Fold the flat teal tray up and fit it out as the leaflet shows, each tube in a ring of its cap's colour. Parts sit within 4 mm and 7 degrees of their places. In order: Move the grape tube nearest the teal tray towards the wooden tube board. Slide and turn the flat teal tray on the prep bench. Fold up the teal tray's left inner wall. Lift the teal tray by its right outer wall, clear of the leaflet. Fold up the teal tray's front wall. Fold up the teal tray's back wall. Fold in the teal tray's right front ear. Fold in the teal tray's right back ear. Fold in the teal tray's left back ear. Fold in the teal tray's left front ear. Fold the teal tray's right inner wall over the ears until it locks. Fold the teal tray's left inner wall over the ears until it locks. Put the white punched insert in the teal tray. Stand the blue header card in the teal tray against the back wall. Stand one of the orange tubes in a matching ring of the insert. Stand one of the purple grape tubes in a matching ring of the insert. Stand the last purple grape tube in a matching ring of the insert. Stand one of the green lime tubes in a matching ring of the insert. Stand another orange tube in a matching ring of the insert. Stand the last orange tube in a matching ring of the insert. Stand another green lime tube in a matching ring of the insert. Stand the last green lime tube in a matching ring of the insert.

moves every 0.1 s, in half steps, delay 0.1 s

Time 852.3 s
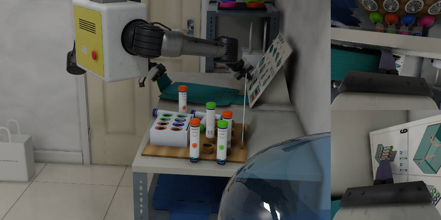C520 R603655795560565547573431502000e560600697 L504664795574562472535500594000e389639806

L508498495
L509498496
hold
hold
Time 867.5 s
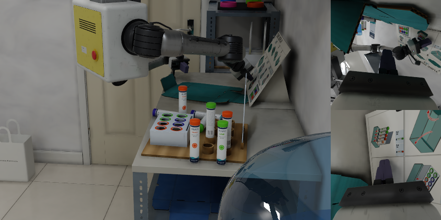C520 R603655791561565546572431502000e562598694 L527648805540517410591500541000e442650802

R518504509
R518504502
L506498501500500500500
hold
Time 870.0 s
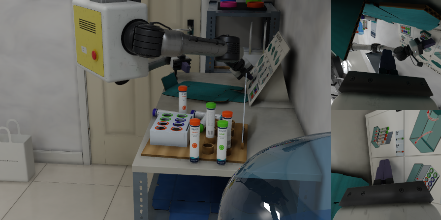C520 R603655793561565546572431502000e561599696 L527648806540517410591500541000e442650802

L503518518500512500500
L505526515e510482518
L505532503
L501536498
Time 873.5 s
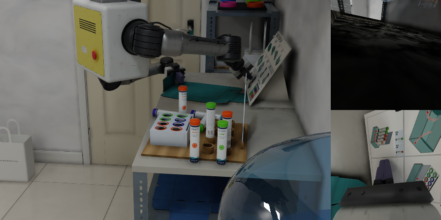C520 R603654792561565546572431502000e562598695 L519658793542517411590500543000e428656796

L493502477500490500500
L492500479500492500500
L492500479500492500500
L494500480500492500500
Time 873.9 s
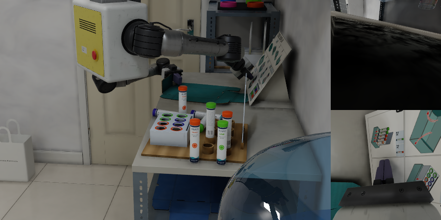C520 R603654792561564546572431502000e562598694 L517658789547518413588500547000e423658793

L497500479500492500500
L497500479500492500500
L495500478500492500500
L495500478500492500500
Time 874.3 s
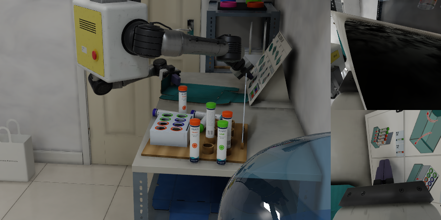C520 R604654792561564546572431502000e562598694 L515658785551518416586500552000e418660790

L495500478500492500500
L495500478498492499500
L493502477500492500500
L494502475500492500500
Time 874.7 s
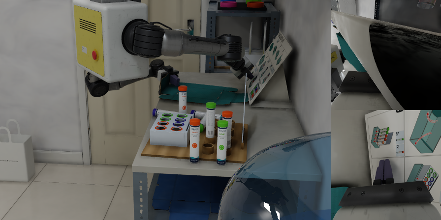C520 R604653792561564546572430502000e562598694 L514658782555517418583500556000e414661787

L491502476500494500500
L494502480
L497502486499498502500
hold
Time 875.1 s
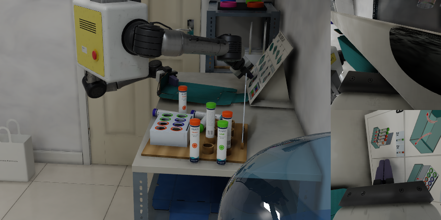C520 R603653792561564546572430502000e562598694 L513658780557517420582499558000e412662786

L499502490
hold
R520516494
hold
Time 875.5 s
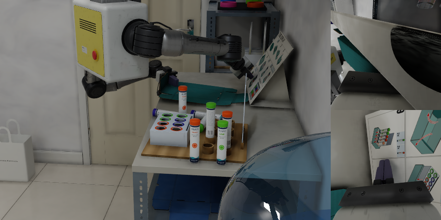C520 R603653792561564546572430502000e562598694 L513658780557517420581499558000e412662785

hold
hold
hold
hold
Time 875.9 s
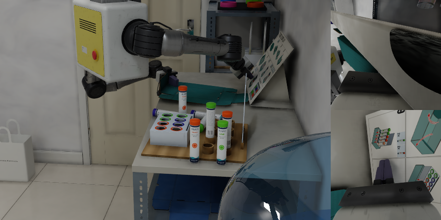C520 R603653792561564546572431502000e562598694 L513658780557517420582499558000e412662785

hold
hold
hold
R520512494 L501502491
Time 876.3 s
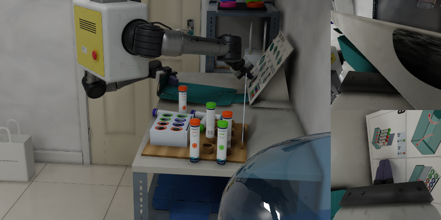C520 R603653792561564546572431502000e562598694 L513658779557517420581499558000e412662785

R521510492 L498502487499496502500
R521508492 L498502487
R522508490 L497500486500496500500
R522506490 L498500487
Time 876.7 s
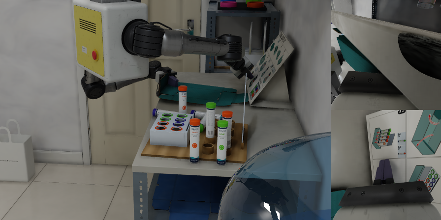C520 R603653792561565547572431502000e563597694 L513658778559517421580499560000e411663784

L497502486499496502500
R521508492 L498502487
L497500489500496500500
L497500489
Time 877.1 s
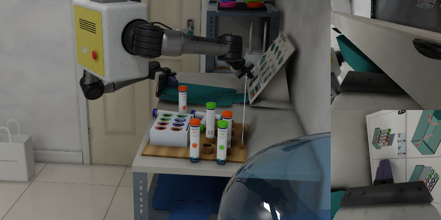C520 R604653792560565547572431502000e563597693 L512658776561517422579499561000e409663782

L498502487501496503500
L497502486
L497502486499496502500
L497502486
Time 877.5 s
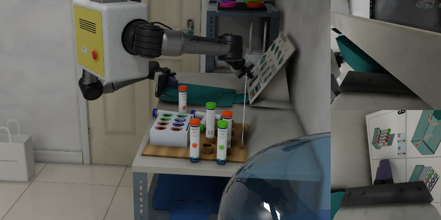C520 R603652791561565546572431502000e563597693 L512658775562517423578499563000e408663781

L498502485499496502500
L498502485
L497502482499496502500
L496502483
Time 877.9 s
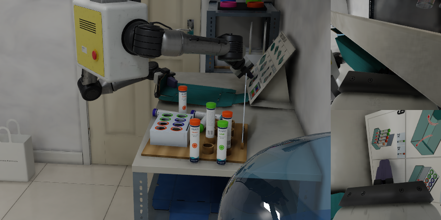C520 R603652791561565546572431502000e563597693 L511658774563517424577499564000e407664780

L498502485499496502500
L500502486
hold
hold
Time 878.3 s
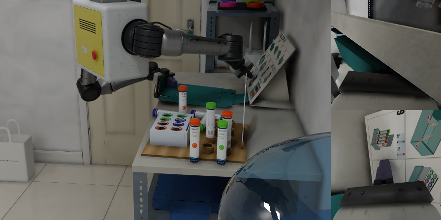C520 R603652791561565546572431502000e563597693 L511658773564517425576499565000e406664779

hold
hold
hold
L498502492
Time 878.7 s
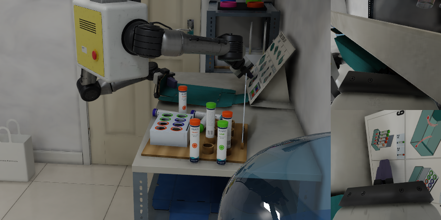C520 R603652791561565546572431502000e563597693 L511658773564517425576499565000e406664779

hold
hold
hold
hold
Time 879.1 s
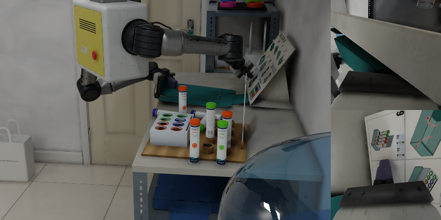C520 R603652791561565546572431502000e563597693 L511658772564517425576499565000e406664779

L497502493499498502500
hold
L496502488
R525514497 L493502484499494502500
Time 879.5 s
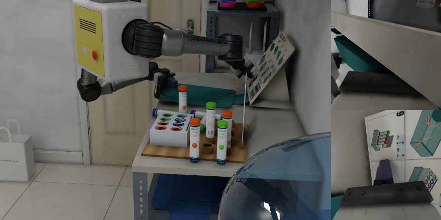C520 R603652791561565546572431502000e563597693 L511658772564517425576499565000e406664779

L494502480
R528514496 L493502477501492503500
L494504475501492503500
L492504474498494503500
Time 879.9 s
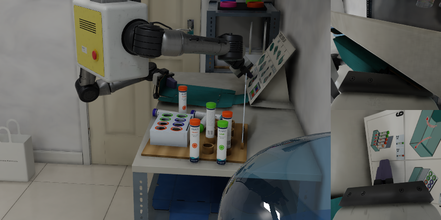C520 R602652791561565546573431502000e563596693 L511658770567517427574499567000e404665777

R503500499500500500500 L505498503500500500500
hold
hold
R502504501
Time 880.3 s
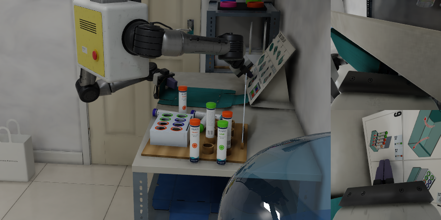C520 R603651791561565545573431501000e563596693 L511657770566517427574499567000e405664778

hold
hold
hold
hold
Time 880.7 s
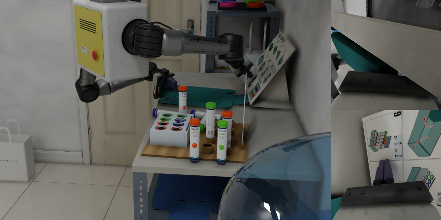C520 R602651791561565545572431501000e564596693 L511658770566517427574499567000e405664777

hold
hold
hold
hold
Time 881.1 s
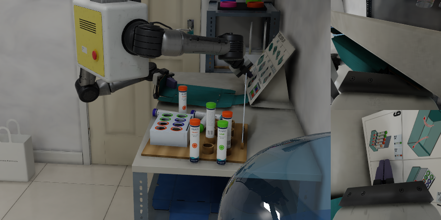C520 R602651791561565545572431501000e564596693 L511658770566517427574499567000e405664777

hold
hold
R506504499 B500500501
R508504495 L503500495500502500500 B500500503
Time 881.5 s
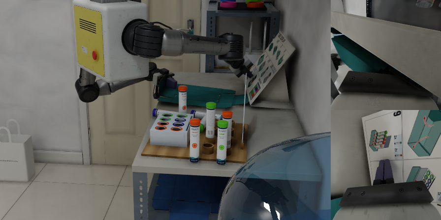C520 R602651791561565545572431502000e564596693 L511658770566517427574499567000e405664777

R512504489500500500500 L507500493 B500500505
R515504483500502500500 L510500492500502500500 B500500507
R520504479500504500500 L512502489500504500500 B500500509
R522506476500504500500 L513502487500504500500 B500500512
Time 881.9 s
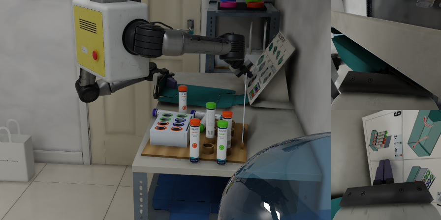C520 R602651791561565546572431502000e565596693 L511658770566517427574499567000e405665777

R523506470500506500500 L516500486500504500500 B500500514
R527504465502506501500 L518500486500506500500 B500500515
R529504464502506501500 L519500484502506501500 B500500516
R532504459500508500500e518494471 L522500480502506501500 B500500518
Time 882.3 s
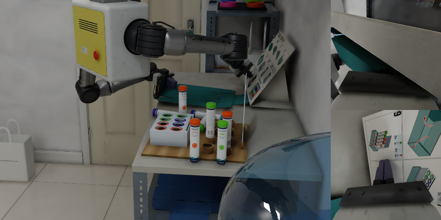C520 R602651791561565546572431501000e568596692 L511658770566517427574499567000e405665776

R532504456500508500500e519492469 L523502479500508500500 B500500520
R533504454500508500500 L524502480500508500500 B500500521
R537504452500508500500 L525500478500508500500 B500500522
R538504450500508500500 L527500479500508500500 B500500523
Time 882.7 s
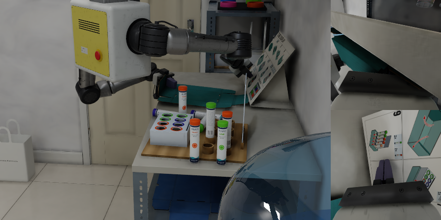C520 R602651791561565546572431502000e572595693 L511658770566517427574499567000e406666774

R539504449500508500500 L528500477500508500500 B500500523
R539504449501508503500 L528500477500508500500 B500500524
R539504449501510503500e520494463 L526500476500508500500 B500500524
R537504448500510500500 L526500476502510501500 B500500524
